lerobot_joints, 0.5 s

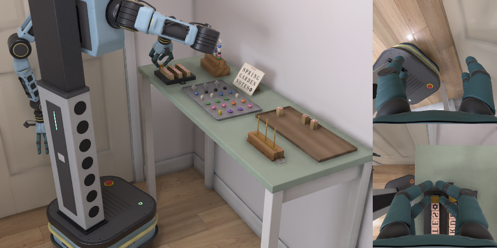R joints 62 52 -85 129 62 -61 98, 369 -45 879, 16 44 -88, 94 -33 1, 4, tips 19 -11 130, 19 9 129, -19 16 131, -19 -16 131. L joints -47 22 -11 63 -153 15 43, -46 348 465, 0 0 -100, 70 71 0, 112, tips 19 66 131, 19 -66 131, -19 -66 131, -19 66 131. Torso joints 694. Base. Camera -991 -1531 1626, 63 62 -47, 69 -72 -1
{"right_j1.pos": 62.2, "right_j2.pos": 51.6, "right_j3.pos": -84.6, "right_j4.pos": 129.5, "right_j5.pos": 62.0, "right_j6.pos": -60.5, "right_j7.pos": 97.8, "right_grip.pos": 4, "right_thumb_x.pos": 18.6, "right_thumb_y.pos": -11.3, "right_thumb_z.pos": 129.5, "right_index_x.pos": 18.6, "right_index_y.pos": 9.2, "right_index_z.pos": 129.0, "right_middle_x.pos": -18.6, "right_middle_y.pos": 15.6, "right_middle_z.pos": 130.6, "right_ring_x.pos": -18.6, "right_ring_y.pos": -15.6, "right_ring_z.pos": 130.7, "left_j1.pos": -46.6, "left_j2.pos": 21.7, "left_j3.pos": -10.8, "left_j4.pos": 63.0, "left_j5.pos": -153.0, "left_j6.pos": 14.7, "left_j7.pos": 42.6, "left_grip.pos": 100, "left_thumb_x.pos": 18.5, "left_thumb_y.pos": 66.1, "left_thumb_z.pos": 131.0, "left_index_x.pos": 18.6, "left_index_y.pos": -66.1, "left_index_z.pos": 131.0, "left_middle_x.pos": -18.6, "left_middle_y.pos": -66.1, "left_middle_z.pos": 131.0, "left_ring_x.pos": -18.6, "left_ring_y.pos": 66.1, "left_ring_z.pos": 131.0, "t1.pos": 693.9, "forward.pos": 0.0, "left.pos": 0.0, "turn_left.pos": 0.0}

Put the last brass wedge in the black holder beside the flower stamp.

{"right_j1.pos": 61.1, "right_j2.pos": 51.3, "right_j3.pos": -85.3, "right_j4.pos": 128.5, "right_j5.pos": 60.6, "right_j6.pos": -59.5, "right_j7.pos": 97.3, "right_grip.pos": 0, "right_thumb_x.pos": 18.6, "right_thumb_y.pos": -5.4, "right_thumb_z.pos": 126.9, "right_index_x.pos": 18.6, "right_index_y.pos": 1.4, "right_index_z.pos": 125.1, "right_middle_x.pos": -18.6, "right_middle_y.pos": 1.4, "right_middle_z.pos": 124.9, "right_ring_x.pos": -18.6, "right_ring_y.pos": -1.8, "right_ring_z.pos": 125.0, "left_j1.pos": -46.6, "left_j2.pos": 21.7, "left_j3.pos": -10.8, "left_j4.pos": 63.0, "left_j5.pos": -153.0, "left_j6.pos": 14.7, "left_j7.pos": 42.6, "left_grip.pos": 100, "left_thumb_x.pos": 18.5, "left_thumb_y.pos": 66.1, "left_thumb_z.pos": 131.0, "left_index_x.pos": 18.6, "left_index_y.pos": -66.1, "left_index_z.pos": 131.0, "left_middle_x.pos": -18.6, "left_middle_y.pos": -66.1, "left_middle_z.pos": 131.0, "left_ring_x.pos": -18.6, "left_ring_y.pos": 66.1, "left_ring_z.pos": 131.0, "t1.pos": 693.9, "forward.pos": 0.0, "left.pos": 0.0, "turn_left.pos": 0.0}
